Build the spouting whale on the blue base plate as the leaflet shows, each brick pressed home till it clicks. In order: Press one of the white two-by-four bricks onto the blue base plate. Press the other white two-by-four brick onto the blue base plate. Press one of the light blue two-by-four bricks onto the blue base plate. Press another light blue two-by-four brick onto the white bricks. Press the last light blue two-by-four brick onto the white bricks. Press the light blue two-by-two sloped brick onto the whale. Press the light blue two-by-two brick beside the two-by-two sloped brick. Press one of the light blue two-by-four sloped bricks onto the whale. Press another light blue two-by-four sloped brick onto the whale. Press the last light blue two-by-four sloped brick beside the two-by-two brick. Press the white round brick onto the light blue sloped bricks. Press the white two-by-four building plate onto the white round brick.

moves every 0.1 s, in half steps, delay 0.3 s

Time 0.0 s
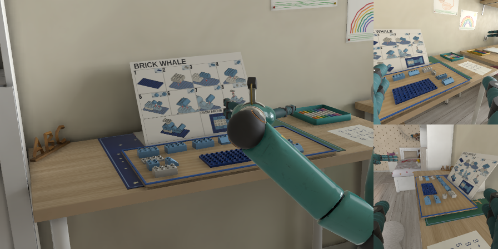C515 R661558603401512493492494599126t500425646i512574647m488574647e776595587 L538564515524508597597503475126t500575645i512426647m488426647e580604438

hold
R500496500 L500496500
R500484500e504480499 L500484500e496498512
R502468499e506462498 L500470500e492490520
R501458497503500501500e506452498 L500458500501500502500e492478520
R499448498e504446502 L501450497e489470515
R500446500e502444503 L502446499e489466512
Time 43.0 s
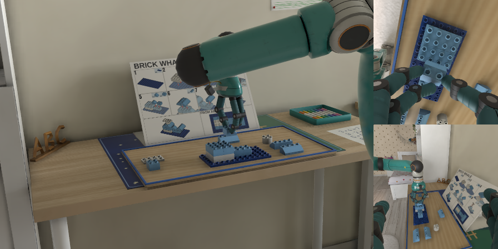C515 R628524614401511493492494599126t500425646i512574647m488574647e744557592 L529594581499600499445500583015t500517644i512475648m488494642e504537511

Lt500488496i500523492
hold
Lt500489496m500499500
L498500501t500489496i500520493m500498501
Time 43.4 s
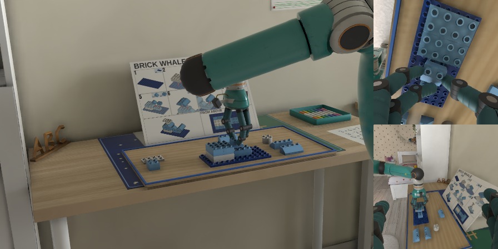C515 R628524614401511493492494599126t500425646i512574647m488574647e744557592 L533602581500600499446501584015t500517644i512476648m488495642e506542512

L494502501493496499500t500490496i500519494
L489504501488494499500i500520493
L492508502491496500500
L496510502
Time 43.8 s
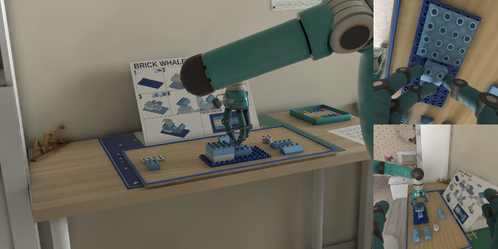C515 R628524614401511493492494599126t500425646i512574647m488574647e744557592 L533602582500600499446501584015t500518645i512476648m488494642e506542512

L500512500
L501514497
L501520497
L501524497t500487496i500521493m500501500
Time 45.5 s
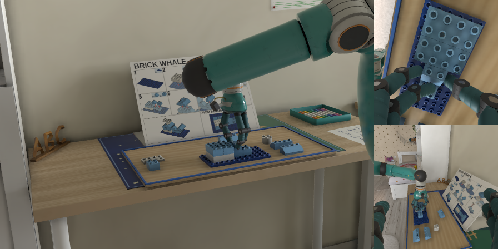C515 R628524614401511493492494599126t500425646i512574647m488574647e744557592 L531605581501600493443506582022t500521645i512473648m488491642e506543515

L436448483496510506500m500492502
L410474476496512511500m500495501
L395498472495514513500t500501500i500501500
L395512474495516513500
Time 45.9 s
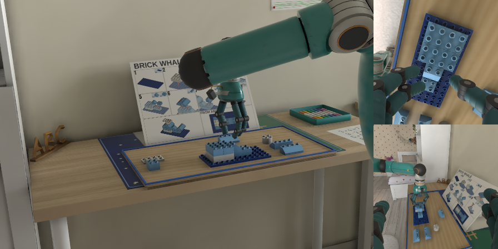C515 R628524614401511493492494599126t500425646i512574647m488574647e744557592 L527595581499600493445506583037t500528645i512470647m488477645e505537514

L397522473495516513500
L395526474496514515500
L397528473498514514500
L400532474497514513500
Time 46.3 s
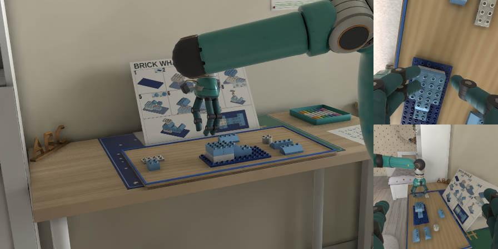C515 R628524614401511493492494599126t500425646i512574647m488574647e744557592 L506593575490599490453504588040t500529645i512471647m488472646e502530507

L410532476497512513500
L423530480499510512500
L448526486500508509500
L472520494
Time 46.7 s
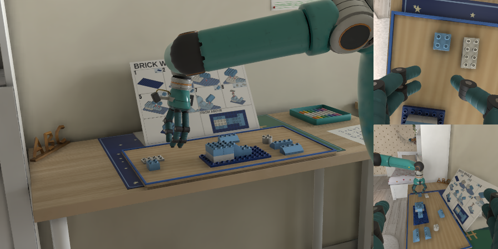C515 R628524614401511493492494599126t500425646i512574647m488574647e744557592 L484599569479597489463502593041t500529645i512472647m488472646e501529502

L490512498
L497504499
hold
hold
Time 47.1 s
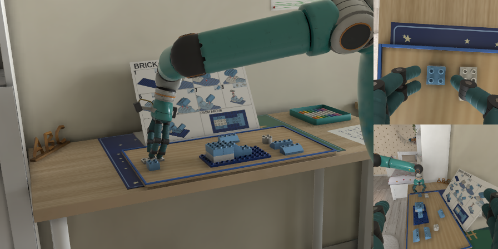C515 R628524614401511493492494599126t500425646i512574647m488574647e744557592 L472604566473596490468501595041t500529645i512472647m488472646e501530500

L500510500
L499522503
L501530502
L500528500t500497500i500504500m500504500
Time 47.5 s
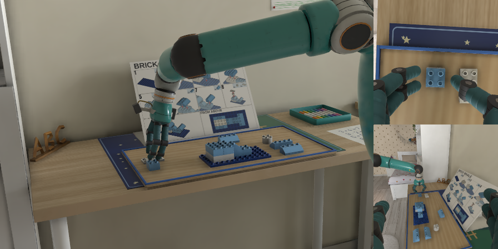C515 R628524614401511493492494599126t500425646i512574647m488574647e744557592 L471605566473596490468501595041t500529645i512472647m488472646e501530500

L500522500t500496500i500505500
L500516500t500496500i500505500m500504500
Lt500496500i500505500m500504500
Lt500496500i500505500m500504500
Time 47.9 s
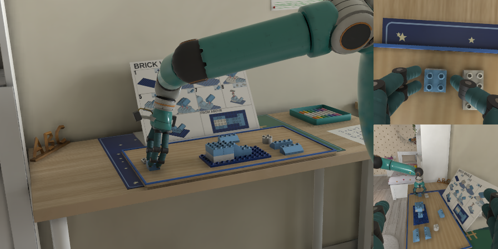C515 R628524614401511493492494599126t500425646i512574647m488574647e744557592 L471611566473596490468501595037t500528645i512473647m488474646e502533501

Lt500496500i500505500m500504500
L501498502t500500501i500501500m500500501
L503486501t500491497i500507498m500507498
L510470502t500481492i500514495m500514495
L536452509t500474488i500520492m500519492
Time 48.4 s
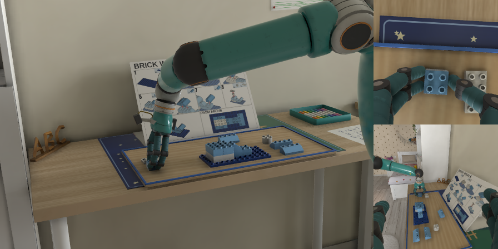C515 R628524614401511493492494599126t500425646i512574647m488574647e744557592 L471612566473596490468501595029t500524645i512478647m488478647e502534502

L569446517t500476489
L597452524498500501500t500476490i500521492m500519493
L612466527
L620476530
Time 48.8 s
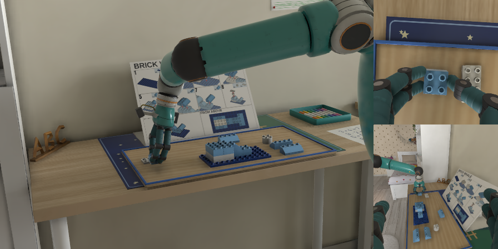C515 R628524614401511493492494599126t500425646i512574647m488574647e744557592 L475606567473596490468501595026t500522645i512479646m488479646e502531501

L620482530
L622486531499502498500
L622490529
L622496531e519512575
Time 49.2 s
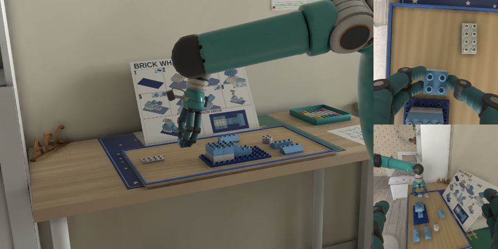C515 R628524614401511493492494599126t500425646i512574647m488574647e744557592 L497598572472595490468501595026t500522644i512479646m488479646e502531505

L620504530e520486586
L605518526e524492580
L584532521e528518560
L548536512
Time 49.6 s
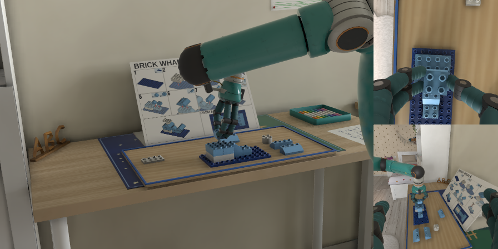C515 R628524614401511493492494599126t500425646i512574647m488574647e744557592 L524596579472596490469501595026t500522644i512479646m488479646e505536519

L519530506
L504518500
hold
L500500500
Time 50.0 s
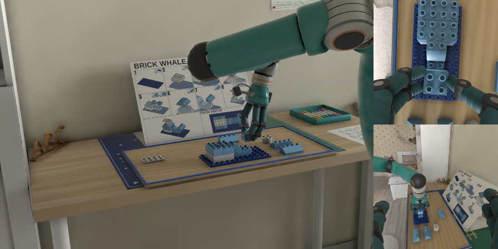C515 R628524614401511493492494600126t500425646i512574647m488574647e744557592 L542601584472595490469501595026t500522644i512479646m488479646e510538532

hold
hold
L498502501499498498500
L497504499497494499500
L499508498497496499500
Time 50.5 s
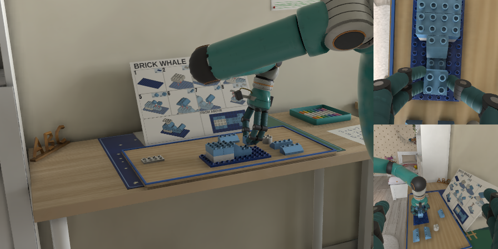C515 R628524614401511493492494599126t500425646i512574647m488574647e744557592 L542603584472596490469501595026t500522644i512479646m488479646e511539532

L500512500
L498510501
L497506499
L496508497
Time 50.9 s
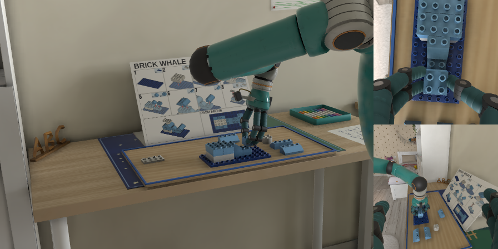C515 R628524614401511493492494599126t500425646i512574647m488574647e744557592 L542604584473596488467502594026t500522644i512479646m488479646e511540532

L495510498
L494512496
L494510496
hold
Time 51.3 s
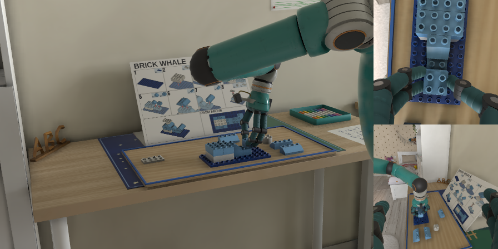C515 R628524614401511493492494599126t500425646i512574647m488574647e744557592 L542605584473596488467502594026t500522644i512479646m488479646e511540532

hold
L497504499t500482493i500516495m500515495
L500500500500500500500t500494498i500505499m500505499
L500500500t500501500i500499500m500499500
L500496500t500502500i500498500m500498500
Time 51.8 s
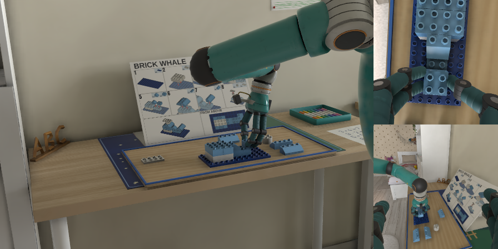C515 R629524614401511493492494600126t500425646i512574647m488574647e744557592 L542606584474596489467502594025t500522644i512480646m488479646e511541532

L500484500500502500500t500503500i500497500m500497500
L498470505500508500500t500503500i500496500m500496500
L492462520500528500500t500512500i500487500m500488500
L488462535500548500500t500520501i500480500m500481500
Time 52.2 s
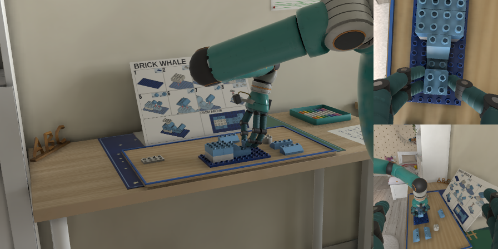C515 R628524614401511493492494599126t500425646i512574647m488574647e744557592 L542606584474596489467502594030t500524645i512478647m488477646e511541532

L486476545501562502500t500516501
L483492551501570502500m500490500
L481502552502572499500t500503500
L481506552502572499500m500498500
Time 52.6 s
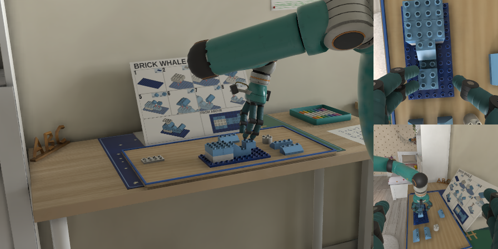C515 R628524614401511493492494599126t500425646i512574647m488574647e744557592 L540598588472596494487502599053t500536645i512466647m488466647e510536533

L481508552502574499500
L481510552503572501500t500501500
L481514552503572501500
L483516551500572500500
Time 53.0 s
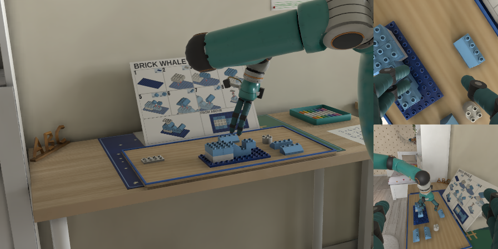C515 R628524614401511493492494599126t500425646i512574647m488574647e744557592 L536598599473596509538502592071t500545646i512456647m488456647e509532533

L483516546500564500500
L484516539502556499500
L489516528502540499500
L495516516500524500500
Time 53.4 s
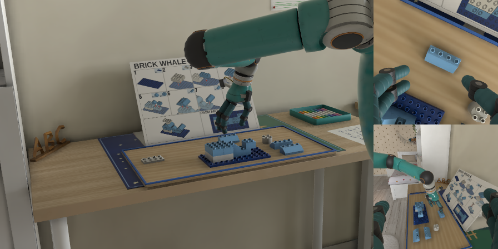C515 R628524614401511493492494599126t500425646i512574647m488574647e744557592 L532601611482596522580501560072t500545646i512456647m488456647e509530533

hold
L498504501
L500500500
hold
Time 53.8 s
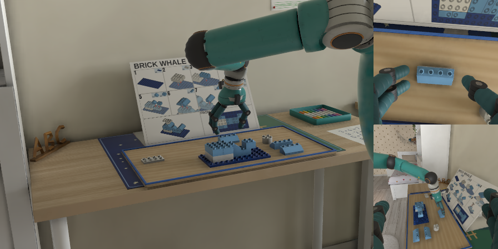C515 R628524614401511493492494599126t500425646i512574647m488574647e744557592 L530604617490596527595501532072t500545646i512456647m488456647e509531534

hold
L500500500500502500500
L500506500
L499518498
L501526497
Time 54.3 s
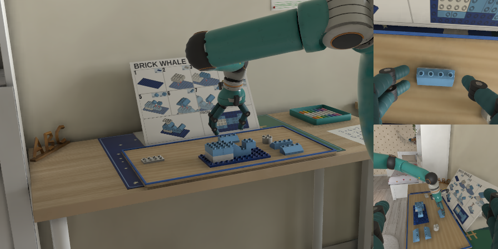C515 R628524614401511493492494599126t500425646i512574647m488574647e744557592 L530605618490596527595501532072t500545646i512456647m488456647e509531534

L500528500
L500526500t500495500i500505500m500505500
L500520500
L500512500i500505500m500505500
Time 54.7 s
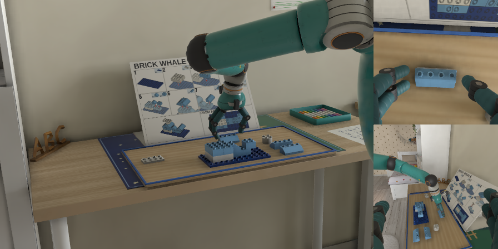C515 R628524614401511493492494599126t500425646i512574647m488574647e744557592 L530609617491596527595501531072t500545646i512456647m488456647e510533534

L500506500t500495500i500505500m500505500
Lt500495500i500505500m500505500
Lt500500499i500501500m500501500
L499492498t500490498i500507499m500507499
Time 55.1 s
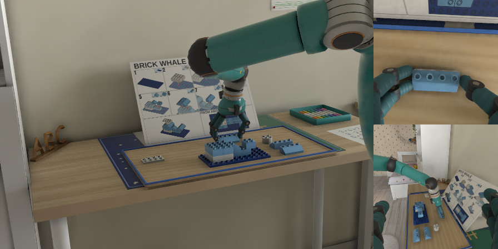C515 R628524614401511493492494599126t500425646i512574647m488574647e744557592 L530612617491596527595501531063t500541646i512461647m488461647e511535534

L500478496500496500500t500480496i500515498m500515498
L496462484502482499500t500472493i500521496m500521496
L494454465500460500500
L493454450500442500500t500472492i500522495m500522495e485472478
L491460442500432500500t500473493
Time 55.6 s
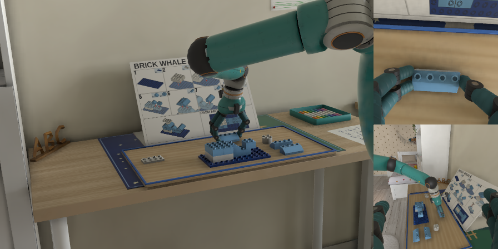C515 R628524614401511493492494599126t500425646i512574647m488574647e744557592 L530609617490596527594501533058t500538645i512463647m488463646e509533533

L489468438500430500500
L488476439498430501500
L489478441500428500500
L488482439499426498500
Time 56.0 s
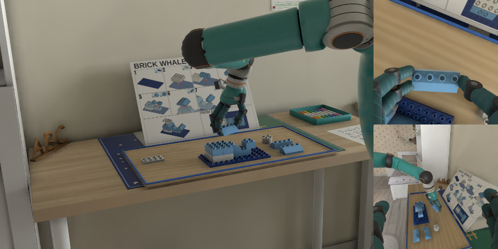C515 R628524614401511493492494599126t500425646i512574647m488574647e744557592 L528601607481596522575500566058t500538645i512463647m488463646e507529529

L488484439499428498500
L488488439498428501500
L489496443498432501500
L490506449497438499500
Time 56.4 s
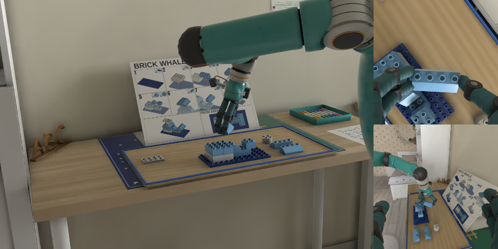C515 R628524614401511493492494599126t500425646i512574647m488574647e744557592 L526596594472596509532500595057t500538645i512463647m488463646e505528524

L492514462499454498500
L494524479500474500500
L498522492500490500500
L502512499
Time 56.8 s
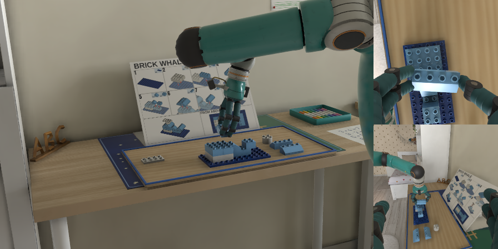C515 R628524614401511493492494599126t500425646i512574647m488574647e744557592 L523595581471596494482501598057t500538645i512463647m488463646e504528520

hold
hold
hold
L497502499497498499500
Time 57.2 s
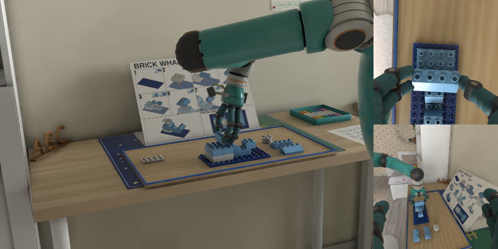C515 R628524614401511493492494599126t500425646i512574647m488574647e744557592 L523598578472596491470501595057t500538645i512463647m488463646e504530518

L497504499
L499506498
L500510500
L500512500
L500514500
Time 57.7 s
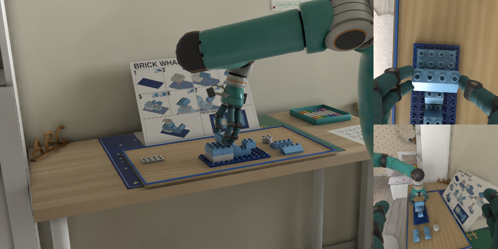C515 R628524614401511493492494599126t500425646i512574647m488574647e744557592 L522599578473596489469502595057t500538645i512463647m488463646e504530519

L501516497
L501522497
L502526495497500499500
L502528495
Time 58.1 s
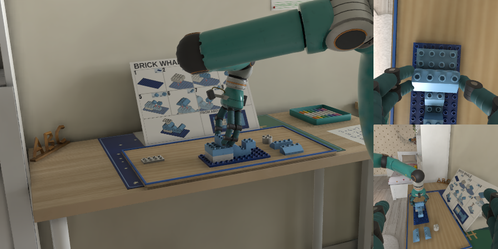C515 R628524614401511493492494599126t500425646i512574647m488574647e744557592 L522600578473596489469502595057t500538645i512463646m488463646e504531519

hold
hold
L501510497499500498500t500479496i500516498m500516498
L500500500500500500500t500493499i500506500m500505500
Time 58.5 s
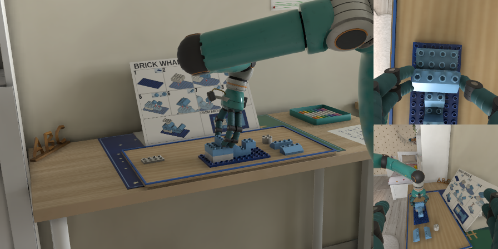C515 R629524614401511493492494600126t500425646i512574647m488574647e744557592 L523602578472595489469502595057t500538645i512463646m488463646e504531519

L500500500t500501500i500499500m500499500
L500498500t500502500i500498500m500498500
L503486501500504500500t500503500i500497500m500497500
L509472505501510497500t500503500i500496500m500496500
L531468514501528493500t500505500i500495500m500495500
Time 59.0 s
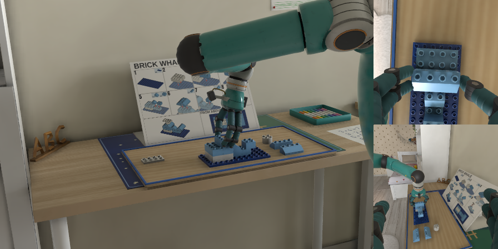C515 R628524614401511493492494600126t500425646i512574647m488574647e744557592 L523601578472595489469502595060t500539645i512462646m488462646e504531519

L551474522501548488500e499482512
L565486528502562486500
L571496530501568484500
L573506531498572483500
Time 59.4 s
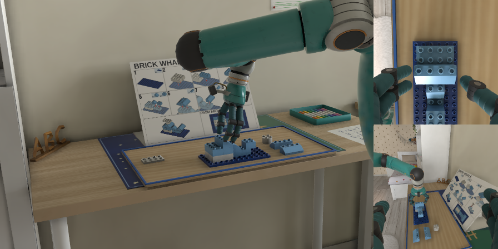C515 R628524614401511493492494599126t500425646i512574647m488574647e744557592 L527596580474596494484502599070t500544645i512457646m488457646e504528520

L572510533496572482500
L572512533492570484500
L572514533490570485500
L572516533489570487500
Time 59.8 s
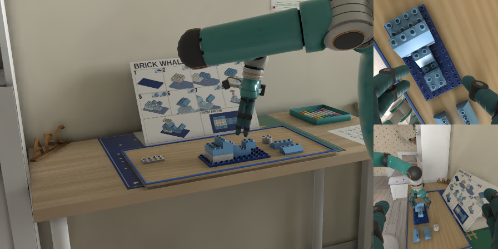C515 R628524614401511493492494599126t500425646i512574647m488574647e744557592 L541595586484599503528501596072t500546645i512456646m488456646e505529524

L571518534489568487500
L564522531488564490500
L555524526489554492500
L538526517494536496500
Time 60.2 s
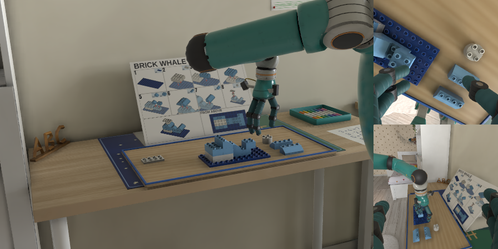C515 R628524614401511493492494599126t500425646i512574647m488574647e744557592 L557598593497600501573502568072t500546645i512456646m488456646e510533535

L521524510496520497500
L508514503
L503504501500502500500
hold
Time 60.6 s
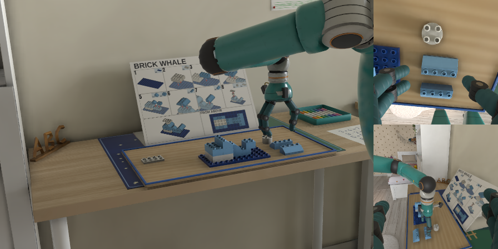C515 R628524614401511493492494599126t500425646i512574647m488574647e744557592 L569603598502600494594501535072t500546645i512456646m488456646e518537546

L500500500
L500502500
L499512498
L499524498
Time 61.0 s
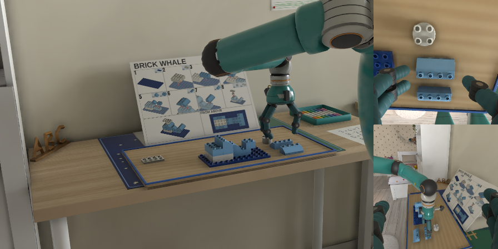C515 R628524614401511493492494599126t500425646i512574647m488574647e744557592 L570605599502600493595501531072t500546645i512456646m488456646e519538547

L498528501
L498528501500502500500t500495500i500504500m500505500
L500524500i500505500
L502518499500500500500t500494500i500505500m500505500
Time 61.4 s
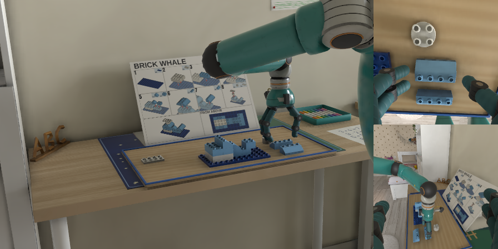C515 R628524614401511493492494599126t500425646i512574647m488574647e744557592 L569608599502600493595501531072t500546645i512456646m488456646e520539547

L500508500t500495500i500505500m500505500
Lt500495500i500505500m500505500
Lt500499500i500501500m500501500
L500498500t500490499i500507499m500507499
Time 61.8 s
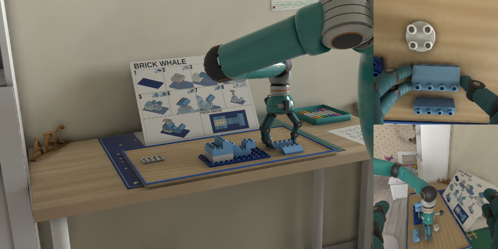C515 R628524614401511493492494599126t500425646i512574647m488574647e744557592 L570613599502600493595501531063t500540645i512461646m488461646e521541547

L497486499500498500500t500479496i500515498m500515498
L491470495500492500500t500472493i500521496m500521496
L470454488500476500500
L448444477500458500500t500472493i500522496m500522496
L429444470500444500500
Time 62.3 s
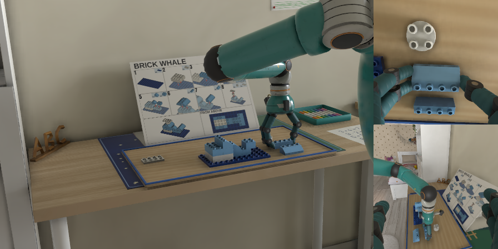C515 R628524614401511493492494599126t500425646i512574647m488574647e744557592 L569611599502600493595501532058t500538645i512462646m488463646e519540546

L423452467499438498500
L421456466499434498500
L421462466500436500500
L421466466498436501500
